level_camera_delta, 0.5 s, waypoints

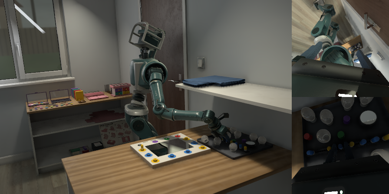R 440 585 1416, 57 77 27, 44 -1 -90, 23. L 10 200 2353, 22 81 -54, 89 -40 -23, 110. Base. Camera 618, -1 21 98, 100 6 0

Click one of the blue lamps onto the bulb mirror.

R501502501500500500477 L500500500
